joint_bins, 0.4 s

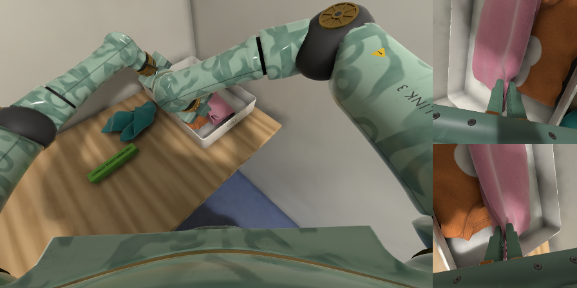R joints 106 -8 -115 82 103 -104 82, 537 21 78, 48 -32 -82, 55 -62 56, 7. L joints 75 30 -62 69 98 -75 -88, 675 148 76, 33 -45 -83, -55 62 -56, 8. Torso joints 266. Base. Camera 163 -2 484, 50 -2 -87, -3 -100 0

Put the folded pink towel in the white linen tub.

123 123 126 124 126 130 130 10 122 133 129 132 128 130 126 14 128 128 128 128
